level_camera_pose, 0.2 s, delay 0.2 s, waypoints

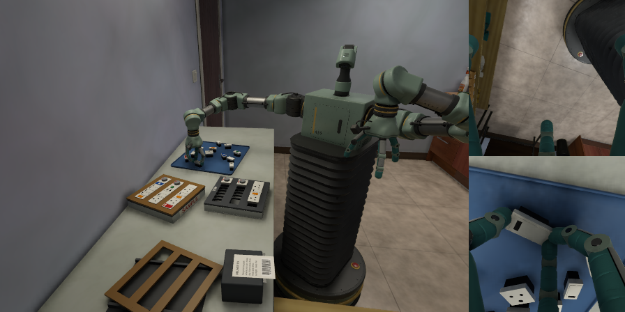R -222 624 1268, -1 100 0, -79 -1 61, 28, tips 0 -48 148, 6 7 145, -6 7 145. L 427 363 716, 0 100 0, -70 0 72, 142, tips 0 82 147, 71 -41 147, -71 -41 147. Base. Camera 658, -1 43 90, 100 1 0
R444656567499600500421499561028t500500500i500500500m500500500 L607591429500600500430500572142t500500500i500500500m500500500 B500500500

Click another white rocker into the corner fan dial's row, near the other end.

R444653567500600500421500561014t500521496i491490492m512489491
